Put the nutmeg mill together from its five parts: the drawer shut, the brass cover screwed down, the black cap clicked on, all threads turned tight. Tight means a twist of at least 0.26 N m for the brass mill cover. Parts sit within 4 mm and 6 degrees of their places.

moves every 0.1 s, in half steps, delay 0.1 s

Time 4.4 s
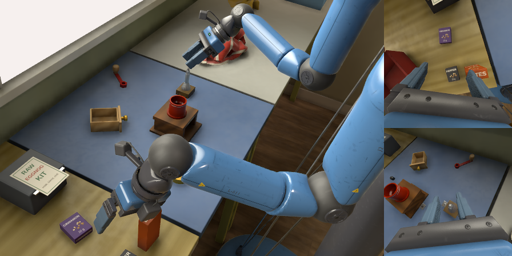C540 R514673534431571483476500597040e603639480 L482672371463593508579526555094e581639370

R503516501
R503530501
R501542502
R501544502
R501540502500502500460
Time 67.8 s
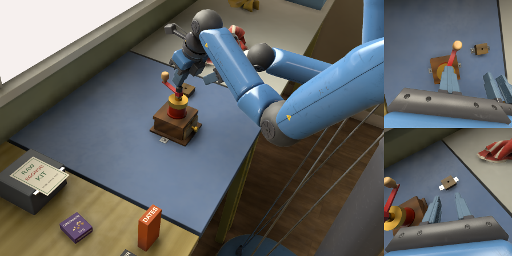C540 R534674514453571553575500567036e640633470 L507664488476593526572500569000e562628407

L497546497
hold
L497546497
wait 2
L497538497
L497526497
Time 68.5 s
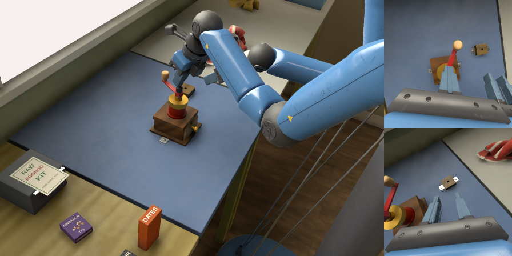C540 R534674514453570553575500567036e640633470 L507664488475593527572499569000e562628407

L499502496497498497500
L505476492497498499540
L527458470500500500540
L551458448500502500540
L554474445500500500540
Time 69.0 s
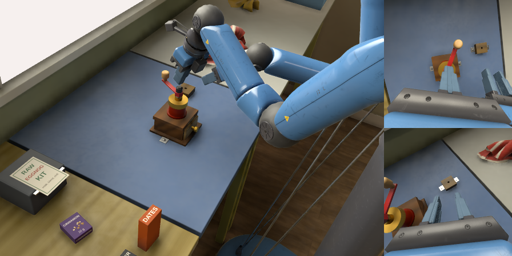C540 R533675515453571553575500567036e640633470 L507661486476594525572500570000e563629406

L543488456500500500540
L524496474500500500540
L509500490498500501538
L502502499
hold
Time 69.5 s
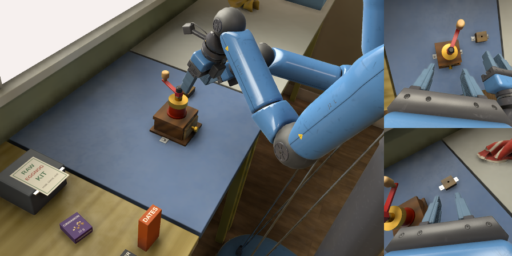C540 R534674514453571553575500567036e640633470 L518656475476594525572500570071e569633398

hold
hold
hold
hold
hold
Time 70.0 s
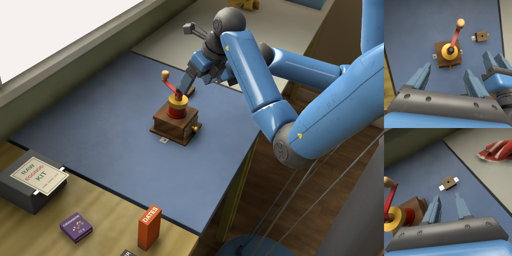C540 R533675515453571553575500567036e640633470 L518656475476594524572500569080e569633398

hold
hold
hold
hold
hold
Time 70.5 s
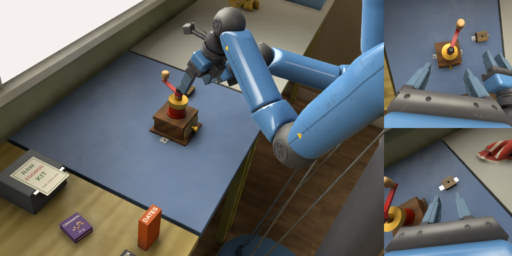C540 R533675515453571553575500567036e640633470 L518656475476594524572500569080e569633398

hold
hold
hold
hold
hold
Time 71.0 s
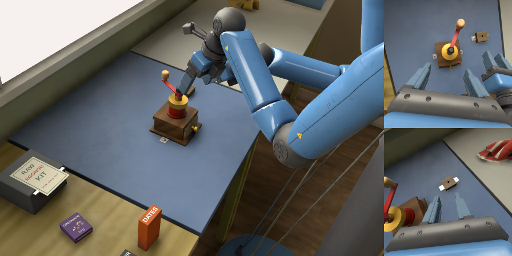C540 R533675515453571553575500567036e640633470 L518656475476594524572500569080e569633398

hold
hold
hold
hold
hold
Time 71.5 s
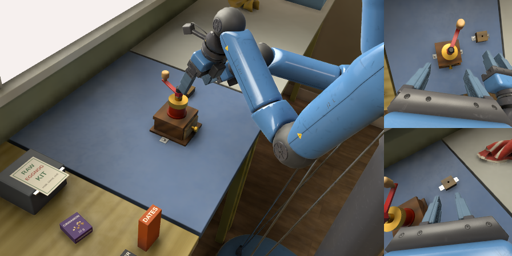C540 R533675515453571553575500567036e640633470 L518656475476594524572500569080e569633398

done
